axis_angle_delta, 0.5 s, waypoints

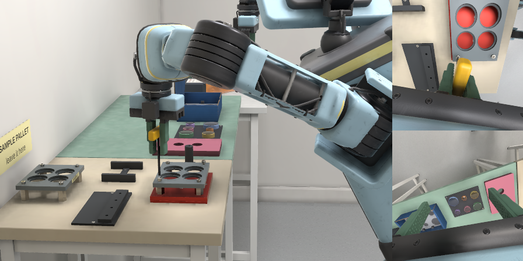R 375 -398 247, 0 0 -100, 0 100 0, 110. L 497 165 121, 0 0 -100, -99 13 0, 15. Base. Camera 127 1398 511, 22 -94 -26, -98 -22 -2

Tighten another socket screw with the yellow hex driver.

right position: 0.0 0.0 0.0
left position: -0.1 0.0 -1.0; rotation: 0.01 -0.01 -1.00 6.4; gripper: 0.0
base: 0.0 0.0 0.0
